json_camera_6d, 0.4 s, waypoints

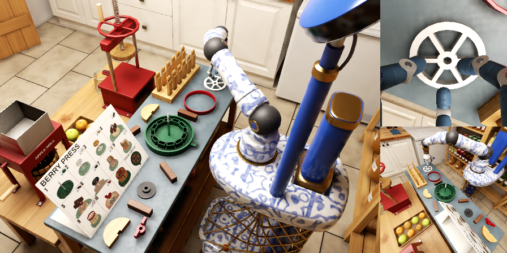R 145 -275 1728, 0 67 74, -90 -32 29, 38, tips 0 -30 145, 22 13 145, -22 13 144. Base. Camera 1164, 1 -67 -74
{"arm": {"position": [0.145, -0.275, 1.728], "rotation": [-0.428, 0.672, -0.604, -0.904, -0.317, 0.288], "gripper": 0.038, "thumb": [0.000, -0.030, 0.145], "index": [0.022, 0.013, 0.145], "middle": [-0.022, 0.013, 0.144]}, "base": [0.000, 0.000, 0.000]}

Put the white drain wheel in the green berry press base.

{"arm": {"position": [0.144, -0.274, 1.743], "rotation": [-0.427, 0.678, -0.599, -0.904, -0.322, 0.280], "gripper": 0.052, "thumb": [0.000, -0.034, 0.147], "index": [0.030, 0.017, 0.147], "middle": [-0.030, 0.017, 0.146]}, "base": [0.000, 0.000, 0.000]}
